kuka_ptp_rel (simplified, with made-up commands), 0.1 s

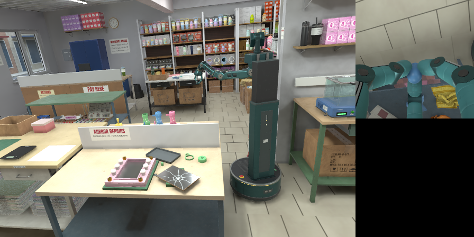R joints -39 75 48 -10 -74 -168, 627 412 290, 15 9 -98, -89 -42 -18, 10, tips 0 -13 151, 11 6 151, -12 7 151. Torso joints 656. Base. Camera -1906 1094 827, 93 -15 -35, -19 -98 -9

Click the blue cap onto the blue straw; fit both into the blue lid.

PTP_REL {A1 -0.03, A2 -0.01, A3 0.06, A4 -0.02, A5 -0.05, A6 0.02}
GRIP(35.6)
SET_base({forward 23.4, left 0.4, turn_left 2.43})
